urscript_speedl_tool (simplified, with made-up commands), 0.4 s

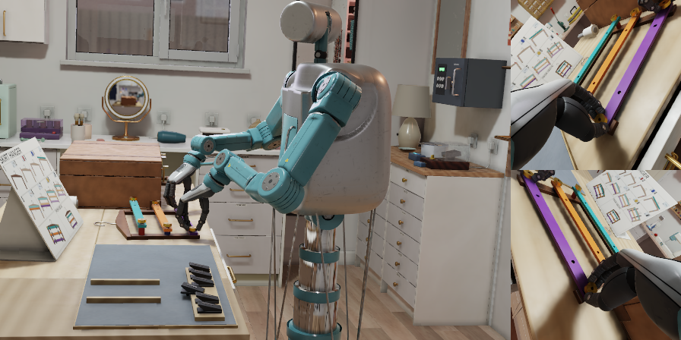R -235 494 2339, 0 100 1, -77 1 -64, 16, tips 14 32 124, 24 63 125, 7 62 124. L -159 493 2030, 0 100 -1, 98 0 -19, 16, tips 16 -30 124, 24 -60 125, 6 -62 125. Base. Camera 530, 1 15 99, 100 -5 0

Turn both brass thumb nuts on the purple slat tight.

right: speedl(in_tool([0.000, 0.002, 0.000, -0.01, 0.02, 1.91]), a=5)
right: rq_move(251)
right: set_thumb([0.004, 0.000, -0.002])
right: set_index([0.000, 0.000, 0.000])
right: set_middle([0.000, 0.000, 0.000])
left: speedl(in_tool([0.000, 0.004, 0.003, -0.01, 0.00, 1.92]), a=5)
left: rq_move(253)
left: set_thumb([0.000, 0.000, 0.000])
left: set_index([0.000, 0.000, 0.000])
left: set_middle([0.000, 0.000, 0.000])
set_base([0.000, 0.000, 0.000])
